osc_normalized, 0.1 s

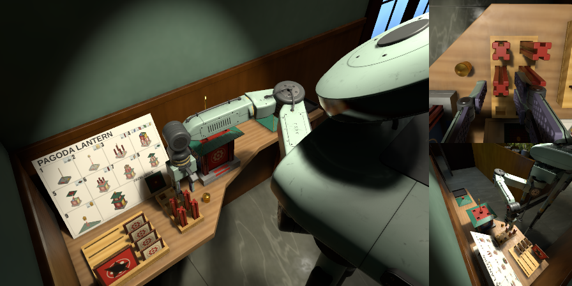R 612 72 114, -1 0 -100, 12 99 0, 39. Base. Camera 56 422 889, 56 -50 -66, -69 -73 -4

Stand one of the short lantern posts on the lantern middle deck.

[0.001, 0.001, -0.022, -0.002, -0.006, 0.000, 0.36, 0.000, 0.000, 0.000]
